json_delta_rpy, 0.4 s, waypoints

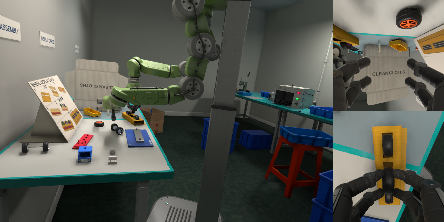R 408 -74 888, 0 0 -100, -68 -73 0, 14, tips 19 -15 145, 18 15 146, -18 14 145, -18 -16 145. L 468 110 917, 62 -70 -37, 75 66 2, 61, tips 18 38 147, 18 -39 147, -18 -39 147, -18 38 147. Base. Camera -93 1065 1159, 24 -95 -22, -96 -26 9

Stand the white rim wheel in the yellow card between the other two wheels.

{"right": {"position": {"x": -1.0, "y": 1.0, "z": -17.9}, "grip": 0.00, "thumb": {"thumb_x": -0.3, "thumb_y": 23.9, "thumb_z": -12.9}, "index": {"index_x": 1.0, "index_y": -36.0, "index_z": -22.0}, "middle": {"middle_x": 1.0, "middle_y": -33.0, "middle_z": -20.0}, "ring": {"ring_x": 1.0, "ring_y": 36.0, "ring_z": -21.0}}, "left": {"position": {"x": -0.1, "y": 0.3, "z": 0.1}, "grip": 0.49, "index": {"index_x": 0.0, "index_y": -0.3, "index_z": 0.0}, "middle": {"middle_x": 0.0, "middle_y": 0.1, "middle_z": 0.1}, "ring": {"ring_x": 0.0, "ring_y": -0.3, "ring_z": 0.0}}, "base": {"forward": -0.1, "left": 0.0, "turn_left": 0.0}}
